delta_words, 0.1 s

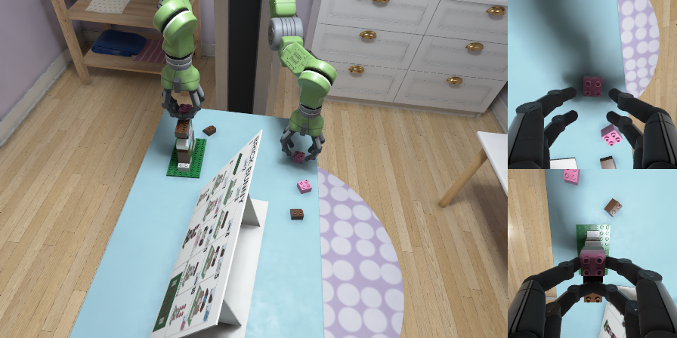R -149 614 731, -1 100 0, 100 1 -2, 25, tips 18 -19 145, 18 22 146, -18 5 141, -18 -5 141. L 187 725 716, 0 100 0, 95 0 -32, 43, tips 18 29 147, 18 -29 147, -18 -29 146, -18 29 146. Base. Camera 1498, 5 75 66, 100 -7 0

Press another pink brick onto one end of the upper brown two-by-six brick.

R down 4 away 1 tipaway 0 close 14t500503499i500494499m500497499r500503499 L down 14 near 2 tipaway 0 close 1t500500500m500500500r500500500 B500500500
